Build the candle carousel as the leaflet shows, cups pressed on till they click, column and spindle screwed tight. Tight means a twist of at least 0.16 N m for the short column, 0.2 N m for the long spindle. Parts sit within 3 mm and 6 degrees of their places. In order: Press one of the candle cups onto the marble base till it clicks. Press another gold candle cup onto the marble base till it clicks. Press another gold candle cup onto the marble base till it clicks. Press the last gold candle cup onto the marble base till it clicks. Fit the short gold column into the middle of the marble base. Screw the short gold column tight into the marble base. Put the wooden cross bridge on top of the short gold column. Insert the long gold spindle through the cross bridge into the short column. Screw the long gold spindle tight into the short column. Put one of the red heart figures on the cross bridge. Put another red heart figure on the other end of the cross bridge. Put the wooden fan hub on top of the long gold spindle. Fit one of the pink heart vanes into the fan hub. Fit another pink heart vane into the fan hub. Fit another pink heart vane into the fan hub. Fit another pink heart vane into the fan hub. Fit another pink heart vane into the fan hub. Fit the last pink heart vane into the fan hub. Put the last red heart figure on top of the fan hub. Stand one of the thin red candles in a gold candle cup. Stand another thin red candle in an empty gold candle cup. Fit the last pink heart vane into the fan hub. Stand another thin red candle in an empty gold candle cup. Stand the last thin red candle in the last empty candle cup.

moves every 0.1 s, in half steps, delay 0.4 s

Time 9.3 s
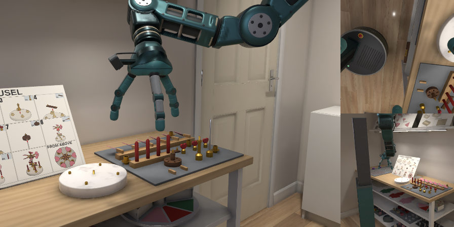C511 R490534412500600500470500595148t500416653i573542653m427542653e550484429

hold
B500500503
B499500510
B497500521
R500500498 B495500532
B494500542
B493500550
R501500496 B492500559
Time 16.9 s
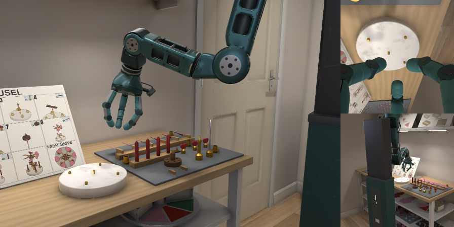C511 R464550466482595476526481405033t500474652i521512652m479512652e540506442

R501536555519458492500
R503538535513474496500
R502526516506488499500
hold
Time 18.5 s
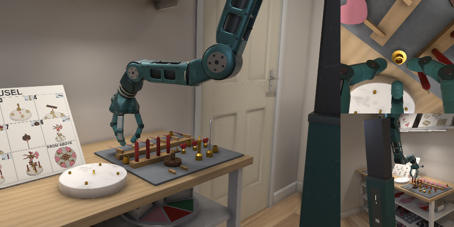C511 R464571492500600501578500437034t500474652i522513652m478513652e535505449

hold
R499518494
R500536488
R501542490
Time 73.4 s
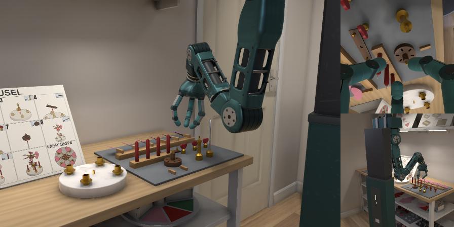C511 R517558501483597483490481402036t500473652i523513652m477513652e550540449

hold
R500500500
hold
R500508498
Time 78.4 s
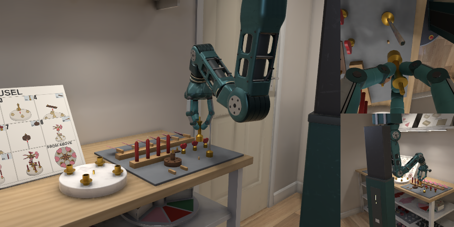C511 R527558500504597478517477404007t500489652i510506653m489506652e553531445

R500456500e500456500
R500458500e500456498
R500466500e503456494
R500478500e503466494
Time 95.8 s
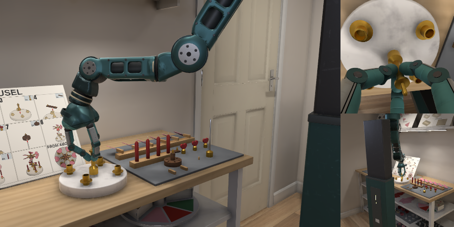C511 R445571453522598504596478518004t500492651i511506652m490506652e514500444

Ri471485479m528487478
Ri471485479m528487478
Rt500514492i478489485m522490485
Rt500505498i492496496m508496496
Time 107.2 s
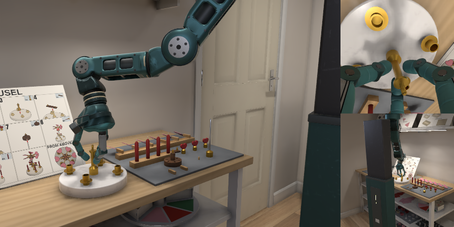C511 R447571453485597517438477575019t500482652i516509652m484509653e508495445

R500500502500388498500
R498500502502388500500
R498500502502390500500
R498500502500390500500
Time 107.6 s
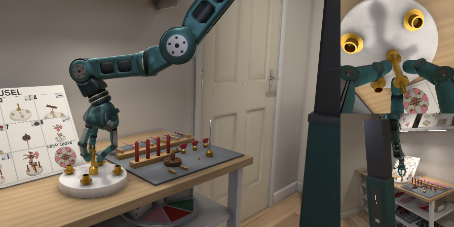C511 R447571453477597502403477508019t500482652i516509652m484509653e506495445

R498498502500390500500
R498500500502390502500
R498500500502400502500
R498500500502422500500
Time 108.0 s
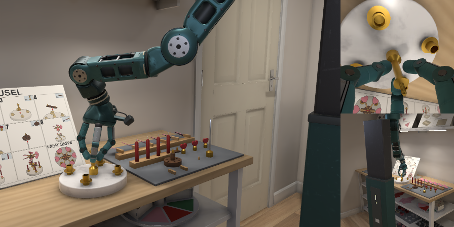C511 R446571453485597483434477428019t500482652i516509652m484509653e507495443

R500500500500452500500
R500500500500478500500
hold
R500500500
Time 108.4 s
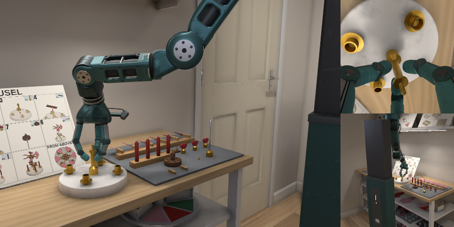C511 R446571453498597477494477403019t500482652i516509652m484509653e510497442

hold
Rt500504500i496498500m504497500
hold
Rt500505500i495497500m505497500
Rt500504500i495497500m505497500
Rt500504500i495497500m501500500
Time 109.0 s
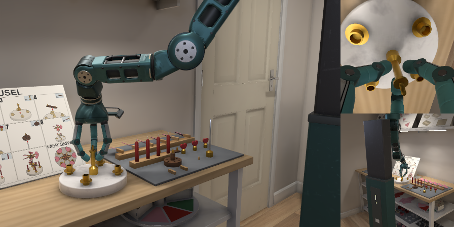C511 R446571454504597478516478404019t500482652i516509652m484509653e511498442

Rt500505498i492496496m508495496
Rt500517490i478487484m523487484
Rt500522485i472484476m529483476
R500500500500512500500t500521486m528484477
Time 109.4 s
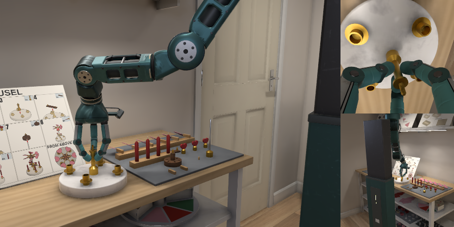C511 R446571453504597478516478404010t500487652i512507653m488507653e511498442

R502498500500534500500t500520487i473485478m528484478
R502498500500562500500t500519488
R504498499498588500500
R504498499498604500500
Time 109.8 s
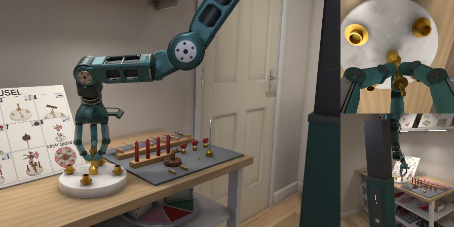C511 R446571453504597478516478404006t500489652i510506652m490506652e511498442

R504498499500610500500t500523486i470483475m530482475
R503498496500612498500t500525483i467481470m533481470
R503498496500612498500t500528480i465480466m536479466
R503498496498610500500
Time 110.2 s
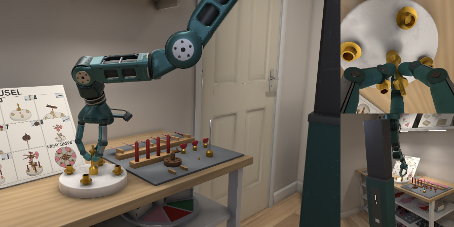C511 R446571453492597478466477409006t500489651i509505652m490506652e510497442

R501498496498610500500t500527481
R501498496498610500500i465480467
R501498496500610500500
R499498496500612500500
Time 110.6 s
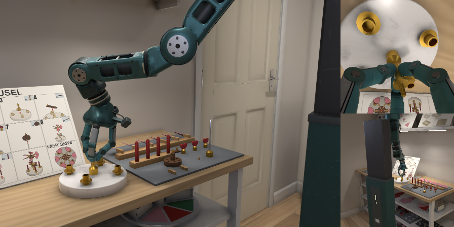C511 R447571453479597491411478461005t500490651i509505652m490506652e507495443

R499498496498612500500
R498498498498610500500
R498498498498610500500
R496498497500612502500
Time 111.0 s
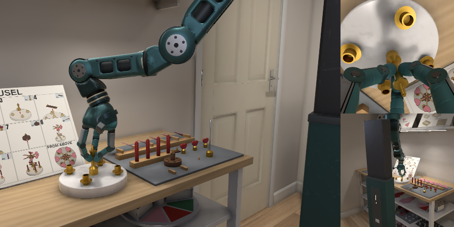C511 R447571453479597509410477537005t500490651i509505652m490506652e506494445

R496498497500612502500
R496496499500610502500
R498498500500610500500
R498498502500610500500
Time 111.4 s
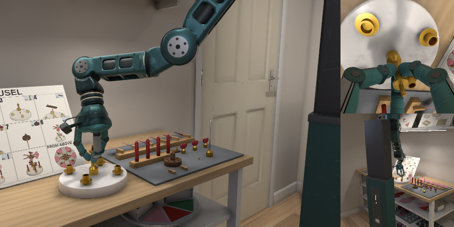C511 R446571453492597521464478591005t500490651i509505652m490506652e507495446

R498498502500612500500
R498496502502610502500
R500498502502610500500
R500498502502598500500
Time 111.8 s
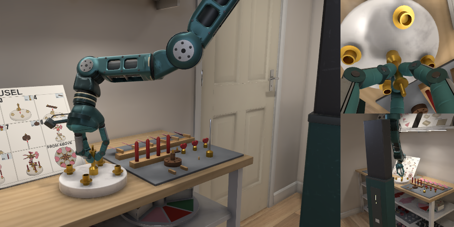C511 R446571453510597520541477588005t500490651i509505652m490506652e511498445

R500496502502578500500
R500496500502550502500
R498496500502522500500
hold
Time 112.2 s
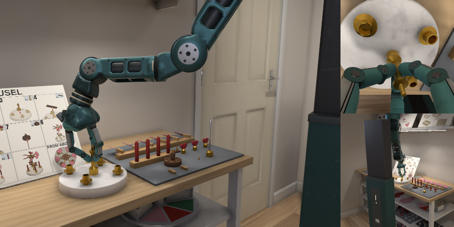C511 R446571453522597507592477532005t500490651i509505652m490506652e514499444

hold
Rt500521487i471484476m529484476
Rt500507497i489494494m511494494
Rt500499500i501500500m499500500
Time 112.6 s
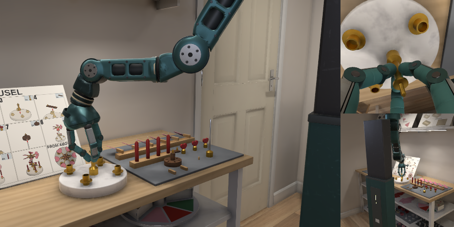C511 R446571453522597500597478503005t500490651i509505652m490506652e515500444

R500498500t500499500
Rt500499499i501500499m499501499
Rt500498499i501500499m499501499
Rt500497499i502501499m497501499
Rt500497500m498501500
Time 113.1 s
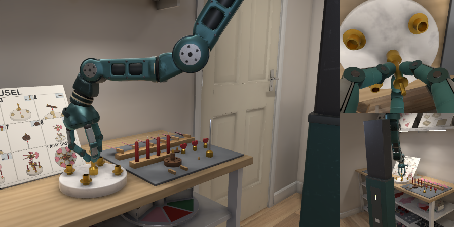C511 R446571453522598500597478503009t500488652i512507653m489507653e514500444

Rt500499500
Rt500499501i502501500m498501500
R500500500500496500500t500498501m498501500
R500500498500478500500m498501501
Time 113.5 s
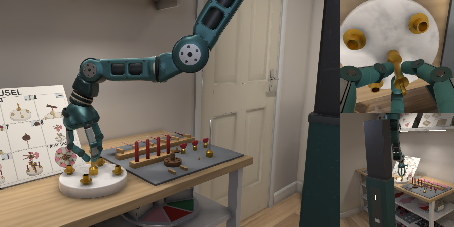C511 R446571453522597501597478503014t500485650i513508652m487508652e514500444

R500500498500454500500t500498501i501501501
R502500498500424500500
R503500496500402500500
R503500496500392500500
R502500498500390500500
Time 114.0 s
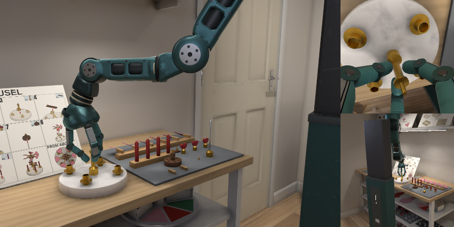C511 R446571453522597502597478509018t500483651i515509652m485509652e514500444

R504500501500390500500
R504500501498388500500
R502500500498388500500
R502498500500390500500
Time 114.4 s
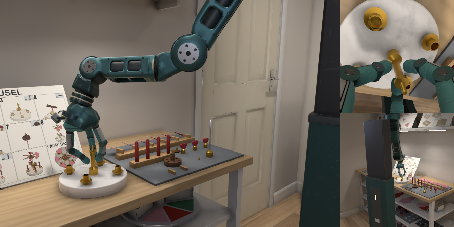C511 R446571452516597516572477566020t500482652i516509653m484509653e513499445

R504500501500390500500
R504500501500390500500
R504500503500390500500
R501500504500390500500
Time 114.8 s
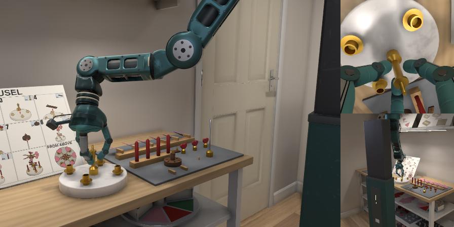C511 R446571452502597522511478597020t500482652i516509653m484509653e510497446

R499500504500390500500
R500500502502390500500
R502500502502388500500
R500500502502388500500
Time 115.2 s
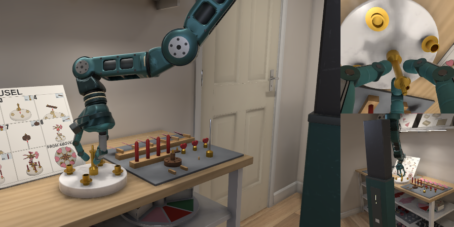C511 R447571453483597516431477569020t500482652i516509653m484509653e508495445

R500500502502390498500
R498500502502390498500
R498500502500390500500
R498500502500388500500
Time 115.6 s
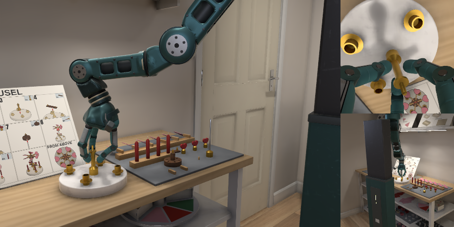C511 R447571453477597501403477508020t500482652i516509653m484509653e506495444

R498500502500390500500
R498500500502394500500
R498500500502412502500
R498500500500434502500
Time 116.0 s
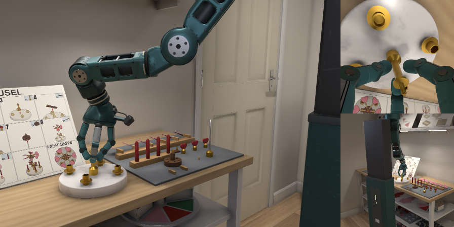C511 R446571453485597483434477428020t500482652i516509653m484509653e507495443

R500500500500464500500
hold
hold
Rt500502501i497498500m503498500
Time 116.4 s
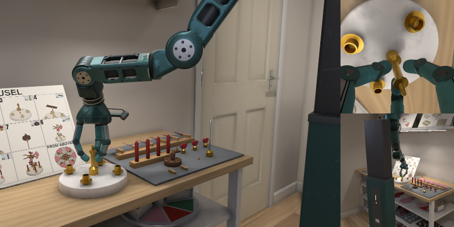C511 R446571453500597478500478403020t500482652i516509653m484509653e510498442

Rt500504501i495497500m505497500
Rt500505500m505497500
Rt500506499i495497499m505497499
Rt500506499i495497499m505497499
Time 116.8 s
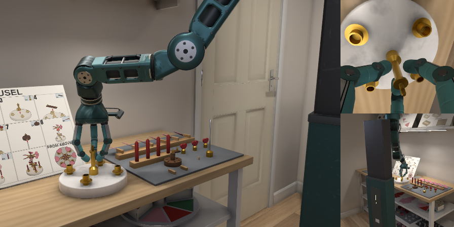C511 R446571453504597478516478404020t500482652i516509653m484509653e511498442

Rt500501499i499499499m502499499
Rt500512493i484491490m517490489
Rt500523485i471483477m530483476
R500500500500504500500t500530479i464479466m537478465
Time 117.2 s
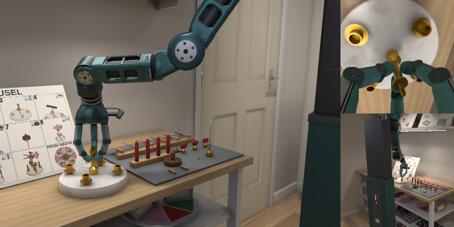C511 R446571453504597478516478404010t500487653i511507653m488507653e511498442

R500498500500522500500
R502498500500546500500t500524485i470483475m532482474
R502498498500576500500t500520488i474485480m528484479
R502498498498598500500m528484478
R502498498498608500500t500522487i472484478m529483477
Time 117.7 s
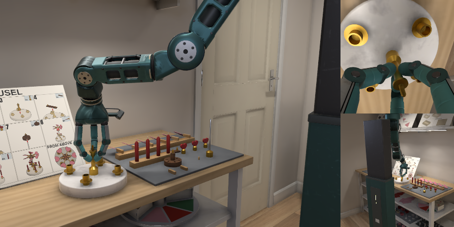C511 R446571453504597478515478404006t500489651i509505652m490506652e511498442

R502498498500612500500t500525484i469482474m532481472
R503498496500612500500t500527481i466481469m535480467
R503498496498612500500t500528480i465480467m536479465
R501498496498610500500
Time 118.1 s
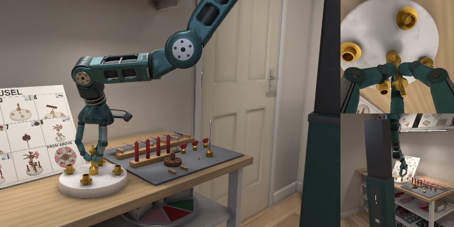C511 R446571453492597479467477409006t500489651i509505652m490506652e509497442

R501496496498610498500
R499496496498612500500
R498498498498610500500
R498496498500610500500
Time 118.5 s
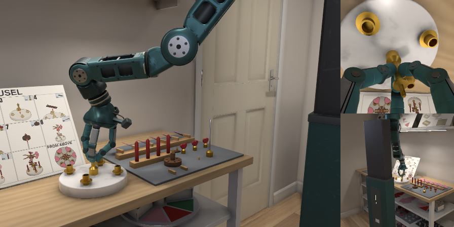C511 R447571453479597489415477452005t500490651i509505652m490506652e507495443

R498496498500612500500
R498498498498610502500
R498496498498610502500
R498496500500612500500
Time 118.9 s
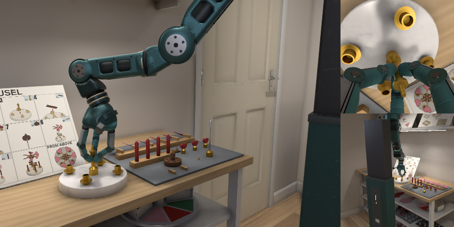C511 R446571453479597509410477537005t500490651i509505652m490506652e506494445

R496498499500612500500
R498496500500612500500
R498496502500610502500
R498498502500610502500
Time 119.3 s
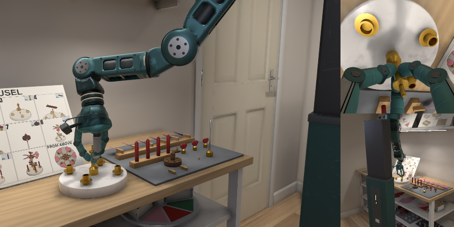C511 R446571453492597521465477591005t500490651i509505652m490506652e508496446

R498496502500610500500
R500496502500610500500
R500498502502606500500
R500496502502588500500
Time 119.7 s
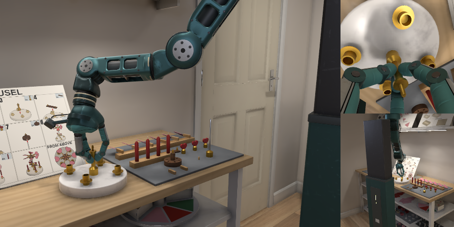C511 R446571453510597520541477588005t500490651i509505652m490506652e511498445

R500496500502564500500
R500496500500536500500
hold
hold
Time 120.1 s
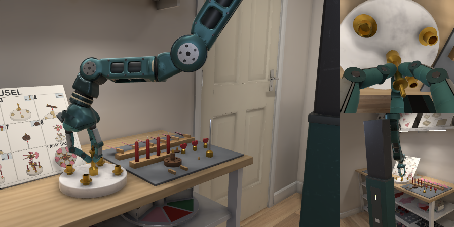C511 R446572453521597507592477532005t500490651i509505652m490506652e514499444

R500496498502500500500t500527482i465481467m537479465
hold
hold
Rt500521487i471485477m530483476
